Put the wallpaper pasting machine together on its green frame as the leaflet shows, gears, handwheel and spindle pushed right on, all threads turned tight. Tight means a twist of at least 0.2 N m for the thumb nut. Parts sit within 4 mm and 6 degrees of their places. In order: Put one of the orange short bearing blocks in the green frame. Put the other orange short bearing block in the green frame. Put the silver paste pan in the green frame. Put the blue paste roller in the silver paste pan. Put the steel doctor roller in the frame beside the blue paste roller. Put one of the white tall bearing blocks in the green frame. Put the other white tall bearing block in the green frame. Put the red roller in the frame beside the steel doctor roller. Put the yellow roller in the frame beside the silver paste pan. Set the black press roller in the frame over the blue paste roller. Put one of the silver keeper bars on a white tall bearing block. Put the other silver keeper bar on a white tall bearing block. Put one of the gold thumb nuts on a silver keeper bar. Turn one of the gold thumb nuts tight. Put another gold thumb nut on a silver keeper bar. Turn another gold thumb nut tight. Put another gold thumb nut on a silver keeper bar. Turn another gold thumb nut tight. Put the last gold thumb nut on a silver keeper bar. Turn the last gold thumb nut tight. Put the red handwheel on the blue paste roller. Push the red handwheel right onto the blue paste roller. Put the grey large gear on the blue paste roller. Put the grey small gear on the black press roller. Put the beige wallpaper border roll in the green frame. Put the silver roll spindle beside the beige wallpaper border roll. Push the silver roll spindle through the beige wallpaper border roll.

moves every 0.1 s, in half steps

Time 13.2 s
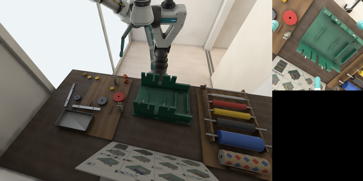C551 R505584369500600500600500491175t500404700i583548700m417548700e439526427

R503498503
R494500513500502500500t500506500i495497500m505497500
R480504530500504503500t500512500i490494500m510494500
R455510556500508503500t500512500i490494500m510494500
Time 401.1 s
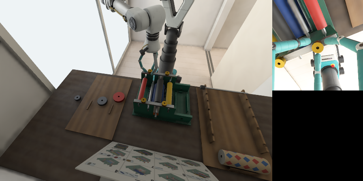C551 R517623385500600500452500588035t500476699i520512700m480512699e465545457

R503498503500346500500
R503498503500346500500
R502498501500346500500
R503498500500346500500
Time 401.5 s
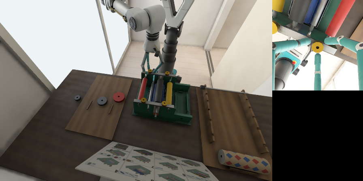C551 R517622385500600500402500521035t500476699i520512700m480512699e465546457

R503498500500346500500
R504498501500346500500
R504498501500346500500
R502498501500344500500
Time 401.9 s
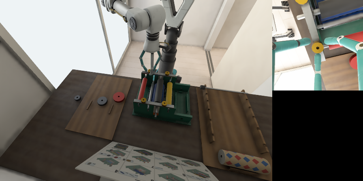C551 R517623385500600500421500439035t500476699i520512700m480512699e464547457

R502498501500344500500
R502498501502346501500
R503498500502346501500e501500498
R504498501500354500500
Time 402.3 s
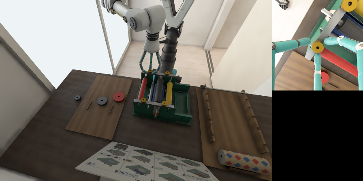C551 R517623385500600500495500400035t500476699i520512700m480512699e464548457

R503498500500394500500
R502496501500440500500
hold
hold
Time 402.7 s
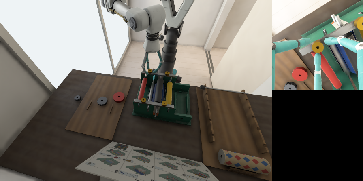C551 R517622385500600500530500405035t500476699i520512700m480512699e464548457

hold
hold
R503498500500502500500t500504501i495497500m503498501
R504498501500508500500
R504498501500524500500t500505500i495497500m504497500
